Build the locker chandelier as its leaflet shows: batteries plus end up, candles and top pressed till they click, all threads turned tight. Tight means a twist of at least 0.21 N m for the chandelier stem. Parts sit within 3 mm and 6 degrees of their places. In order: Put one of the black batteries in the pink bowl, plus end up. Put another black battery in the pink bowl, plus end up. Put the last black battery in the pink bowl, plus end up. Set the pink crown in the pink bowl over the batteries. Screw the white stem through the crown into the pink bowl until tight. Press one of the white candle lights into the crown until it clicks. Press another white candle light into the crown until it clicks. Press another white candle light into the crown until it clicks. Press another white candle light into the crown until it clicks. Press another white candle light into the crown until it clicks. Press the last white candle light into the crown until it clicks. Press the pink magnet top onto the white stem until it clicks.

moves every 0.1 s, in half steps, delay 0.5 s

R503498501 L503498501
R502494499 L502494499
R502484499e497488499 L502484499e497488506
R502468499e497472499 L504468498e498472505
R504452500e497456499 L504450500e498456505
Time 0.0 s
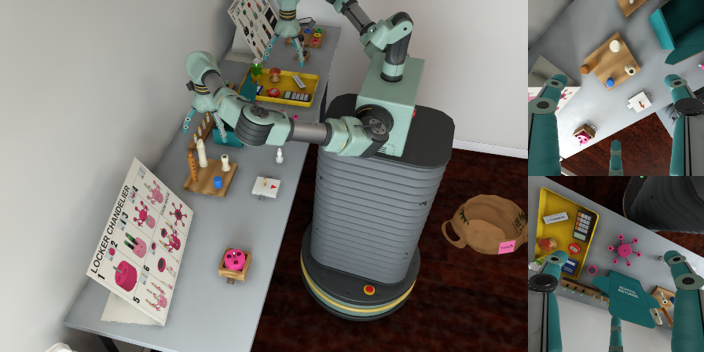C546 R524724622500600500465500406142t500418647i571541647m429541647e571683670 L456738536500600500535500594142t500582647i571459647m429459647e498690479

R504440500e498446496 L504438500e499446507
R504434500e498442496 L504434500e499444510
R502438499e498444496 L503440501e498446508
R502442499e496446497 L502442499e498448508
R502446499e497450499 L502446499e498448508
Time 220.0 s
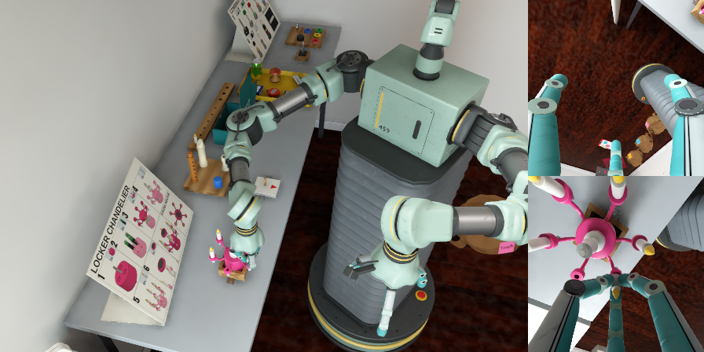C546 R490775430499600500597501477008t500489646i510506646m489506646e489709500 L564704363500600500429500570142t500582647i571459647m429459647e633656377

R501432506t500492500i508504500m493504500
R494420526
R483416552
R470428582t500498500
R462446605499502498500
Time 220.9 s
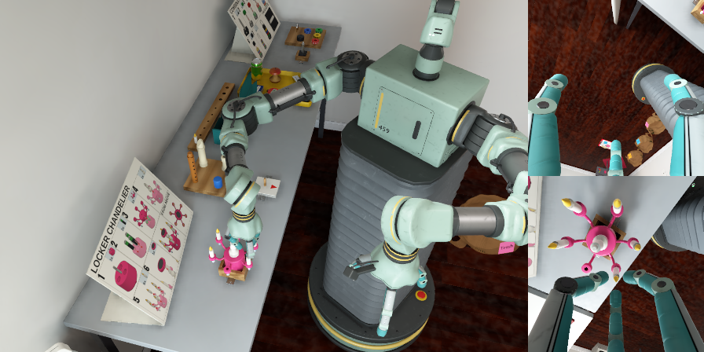C546 R488760435499600500597501478028t500478646i519511647m481511647e484698508 L565704362500600500429500570142t500582647i571459647m429459647e633656377

R457500626502502499500
R456502624
R456502624
R456502624
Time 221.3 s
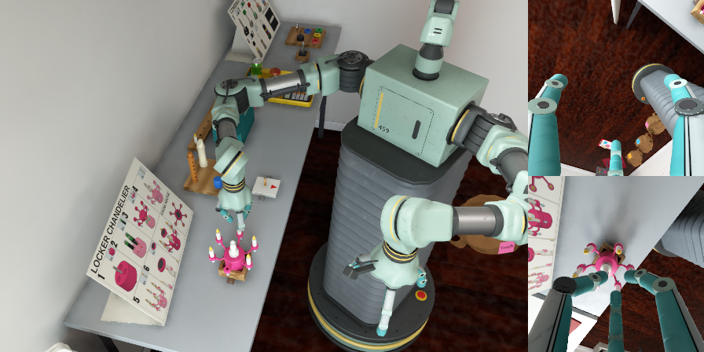C546 R481754453500600500597500477029t500478646i519511647m480511647e479695524 L564704363500600500429500570142t500582647i571459647m429459647e633656377

R456502624
R456502624
R456500624
R458498623500502500500
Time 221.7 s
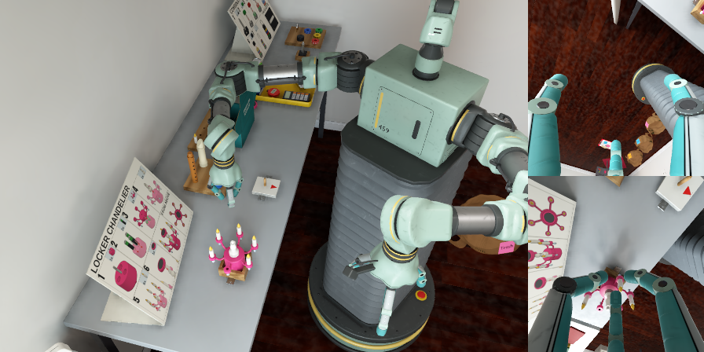C546 R473755475500600500597500476029t500478646i520511647m480511647e479694545 L564704363500600500429500570142t500582647i571459647m429459647e633656377

R455496622
R455494622
R455494622
R457494621
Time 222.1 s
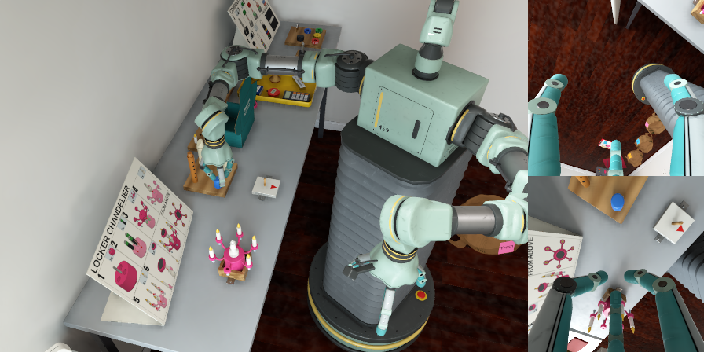C546 R465755496501600500597499476029t500478646i520511647m480511647e482693565 L564704363500600500429500570142t500582647i571459647m429459647e633656377

R455494622501502502500
R455496622
R455500622
R457506621
